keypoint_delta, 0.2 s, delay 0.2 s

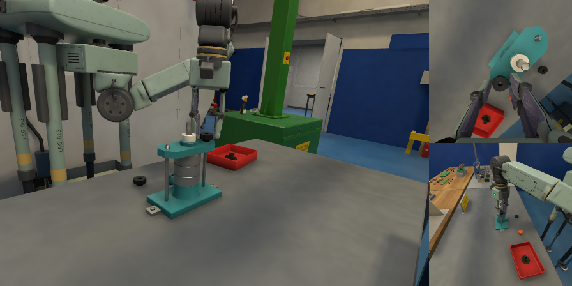R -9 115 529, 0 100 0, -100 0 8, 37. Base. Camera 273, 2 27 96, 100 -7 0

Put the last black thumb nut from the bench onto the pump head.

R499472501498499518501499482 B500500500
